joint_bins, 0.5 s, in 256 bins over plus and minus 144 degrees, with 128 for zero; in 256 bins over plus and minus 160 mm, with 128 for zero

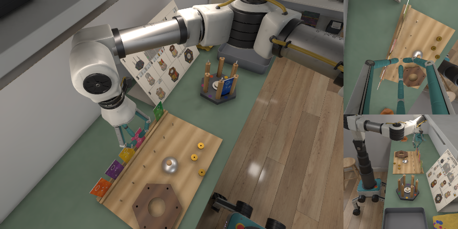R joints 85 28 -80 81 -97 96 62, 572 -61 185, -1 0 -100, -99 16 1, 16, tips 0 -14 200, 12 7 200, -12 7 200. Torso joints 371. Base. Camera 312 67 706, 33 -41 -85, -86 -51 -8

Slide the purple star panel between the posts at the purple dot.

127 116 127 114 126 125 121 22 128 128 128 128 128 128 128 128 128 128 128 128 128
